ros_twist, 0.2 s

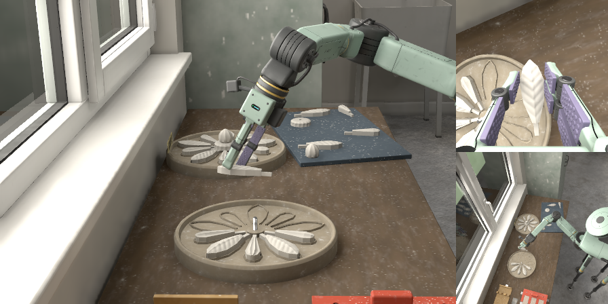R 743 301 120, 45 17 -88, 0 -98 -19, 34. Base. Camera 268 1576 582, 34 -89 -31, -94 -35 -3

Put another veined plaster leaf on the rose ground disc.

twist: {linear: {x: 0.031, y: 0.294, z: -0.083}, angular: {x: -0.37, y: 0.08, z: -0.28}}
gripper: {position: 0.024}
cmd_vel: {linear: {x: 0.000, y: 0.000}, angular: {z: 0.00}}
